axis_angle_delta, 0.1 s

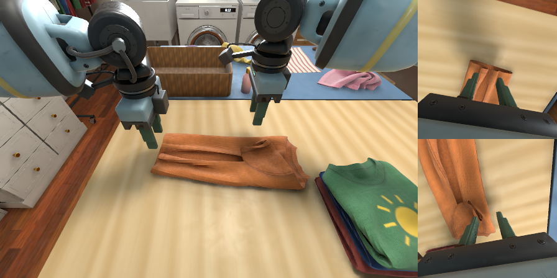R 562 -114 899, 0 -1 -100, 100 -1 1, 40. L 498 129 885, 0 0 -100, 100 -2 0, 40. Base. Camera 231 -1 1172, 67 1 -74, 1 -100 0

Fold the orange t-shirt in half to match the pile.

right position: 0.1 0.2 0.0; rotation: -0.86 0.47 0.19 0.2
left position: 0.1 0.2 -0.1; rotation: -0.87 0.47 0.14 0.2
base: 0.5 0.6 1.2
